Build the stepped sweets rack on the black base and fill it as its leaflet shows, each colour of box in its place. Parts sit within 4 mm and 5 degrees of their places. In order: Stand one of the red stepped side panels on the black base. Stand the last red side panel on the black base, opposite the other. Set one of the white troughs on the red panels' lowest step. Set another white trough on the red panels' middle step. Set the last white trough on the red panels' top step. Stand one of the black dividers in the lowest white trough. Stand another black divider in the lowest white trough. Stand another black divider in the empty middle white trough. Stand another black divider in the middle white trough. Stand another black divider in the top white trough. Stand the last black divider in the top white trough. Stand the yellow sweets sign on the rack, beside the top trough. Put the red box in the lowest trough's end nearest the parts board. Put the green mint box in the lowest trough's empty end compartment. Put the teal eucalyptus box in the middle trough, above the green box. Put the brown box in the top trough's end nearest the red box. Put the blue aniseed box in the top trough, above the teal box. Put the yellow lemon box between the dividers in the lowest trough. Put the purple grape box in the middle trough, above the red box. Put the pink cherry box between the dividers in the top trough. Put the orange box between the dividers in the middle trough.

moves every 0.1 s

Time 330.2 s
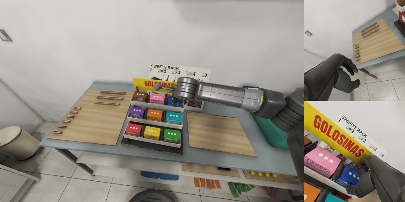C543 R532602361502599516520484597031t515515624i515578625m507545563r490541556l478542551e600557299 L386581279500600500522500402018t513471624i521438625m504438625r490460566l478461560e383569187

R501483498t500496500i500504500m500500502r500500501l500499501
R500479496m500499506r500499504l500499504
R499476494t500498500l500499503
R501477493m500500506r500499506l501499506
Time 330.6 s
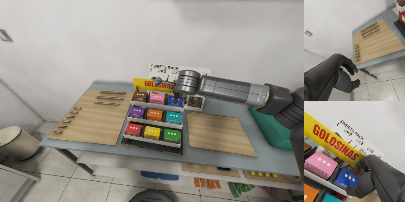C543 R531594359502599517520483597036t515512624i515581625m507544568r490541560l478540554e600553298 L386581279500600500522500402018t513471624i521438625m504438625r490460566l478461560e383569187

R509482489499499500500m500500506
R519488484497499500500t500501500r500500504e519491487
R530489477496498501500r500500502e529490478
R537488472495498501500m500500501r500500502l500499501
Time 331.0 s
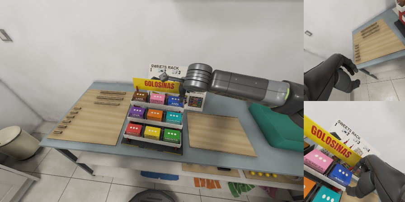C543 R538588353501599514518486597036t515512624i515581625m507544573r490540565l479540559e607549294 L386581279500600500522500402018t513471624i521438625m504438625r490460566l478461560e383569187

R540487469495498501500
R540487468494498500500l500500501
R540486468494498500500
R539486469494498500500
